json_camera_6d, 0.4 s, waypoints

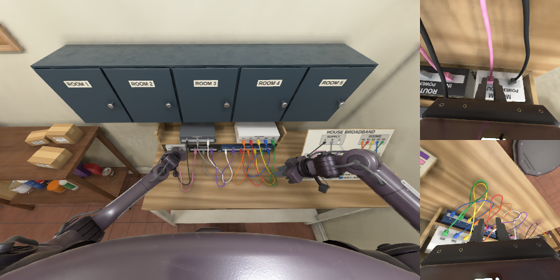R 309 142 632, -32 29 90, -71 55 -43, 25. L -185 70 854, 0 -16 99, -100 1 0, 14. Base. Head 0 52. Camera 770, 0 -62 -79
{"right": {"position": [0.309, 0.142, 0.632], "rotation": [0.622, 0.782, -0.033, -0.715, 0.550, -0.431], "gripper": 0.025}, "left": {"position": [-0.185, 0.070, 0.854], "rotation": [0.005, 0.988, 0.156, -1.000, 0.006, -0.004], "gripper": 0.014}, "base": [0.000, 0.000, 0.000], "head": [-0.001, 0.907]}

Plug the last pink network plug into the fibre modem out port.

{"right": {"position": [0.309, 0.142, 0.633], "rotation": [0.622, 0.782, -0.034, -0.715, 0.550, -0.432], "gripper": 0.025}, "left": {"position": [-0.186, 0.068, 0.856], "rotation": [0.010, 0.987, 0.162, -1.000, 0.010, -0.002], "gripper": 0.000}, "base": [0.000, 0.000, 0.000], "head": [0.000, 0.907]}
